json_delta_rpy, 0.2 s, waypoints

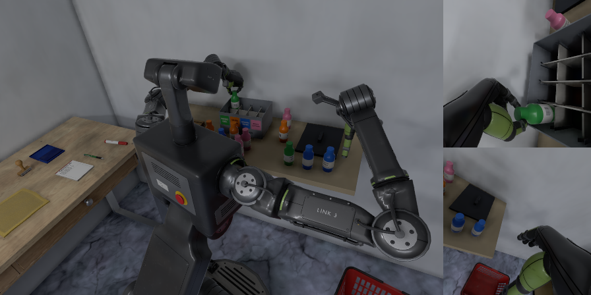R 364 -339 263, 1 0 -100, 100 0 1, 96, tips 15 -12 123, 21 106 124, 4 106 125, -13 107 122, -28 104 102. L 598 321 161, 18 34 -92, -88 48 0, 10, tips 15 -30 124, 15 -65 125, 6 -45 63, -10 -43 55, -22 -42 50. Base. Camera -358 -537 797, 55 58 -60, 66 -74 -10

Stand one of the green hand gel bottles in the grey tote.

{"right": {"position": {"x": -0.2, "y": -0.2, "z": 0.0}, "thumb": {"thumb_x": -0.1, "thumb_y": 0.0, "thumb_z": 0.0}}, "left": {"position": {"x": -1.8, "y": -2.2, "z": -33.4}, "rotation": {"roll": 1.1, "pitch": -0.8, "yaw": 0.0}, "grip": 0.00, "thumb": {"thumb_x": 1.2, "thumb_y": -15.5, "thumb_z": -4.6}, "index": {"index_x": 2.7, "index_y": 15.4, "index_z": -5.3}, "middle": {"middle_x": 0.0, "middle_y": -0.1, "middle_z": 0.0}, "ring": {"ring_x": -0.1, "ring_y": -0.3, "ring_z": -0.2}, "little": {"little_x": 0.4, "little_y": 0.0, "little_z": 0.0}}, "base": {"forward": -0.1, "left": -0.1, "turn_left": 0.0}}
